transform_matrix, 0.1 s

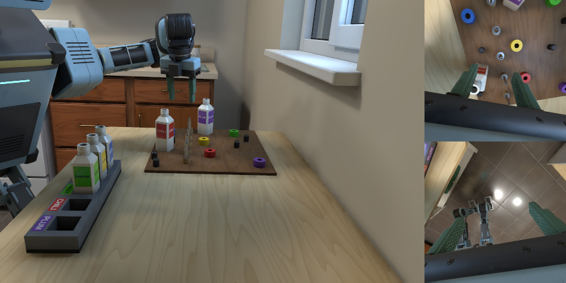R 358 -279 1041, 0 0 -100, 0 -100 0, 110. L 384 441 951, -5 15 -99, 96 27 -1, 58. Base. Camera 1062 -317 1153, -56 76 -32, 80 60 4
right matrix: 1.000 0.000 0.000 0.358 0.000 -1.000 0.001 -0.279 0.000 -0.001 -1.000 1.041; gripper: 0.110
left matrix: -0.265 0.963 -0.055 0.384 0.951 0.270 0.149 0.441 0.158 -0.013 -0.987 0.951; gripper: 0.058
base: 0.000 0.000 0.000

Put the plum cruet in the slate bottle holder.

right matrix: 1.000 0.000 0.000 0.358 0.000 -1.000 0.000 -0.279 0.000 0.000 -1.000 1.041
left matrix: -0.243 0.968 -0.056 0.380 0.951 0.250 0.181 0.462 0.189 -0.009 -0.982 0.951
